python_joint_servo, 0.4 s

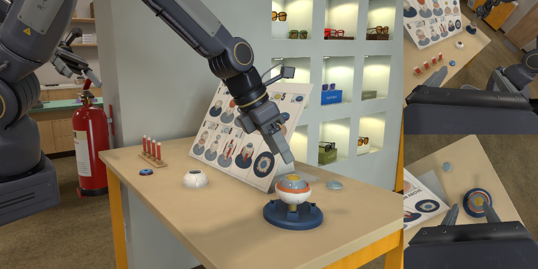R joints 45 24 3 96 141 -21 27, 444 -584 915, 35 -32 -88, -67 -74 0, 58. L joints -9 12 -3 118 46 55 90, 370 30 1072, 1 -82 -57, -92 -23 31, 110. Torso joints 514. Base. Camera -157 -869 1103, 75 63 -22, 63 -77 -3
right.servo_j([0.777, 0.427, 0.052, 1.669, 2.461, -0.370, 0.480])
right.gripper.move(0.058)
left.servo_j([-0.155, 0.204, -0.054, 2.065, 0.796, 0.959, 1.575])
left.gripper.move(0.110)
torso.move(0.514)
base.move(0.000, 0.000, 0.000)

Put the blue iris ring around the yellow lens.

right.servo_j([0.685, 0.370, 0.062, 1.903, 2.329, -0.234, 0.465])
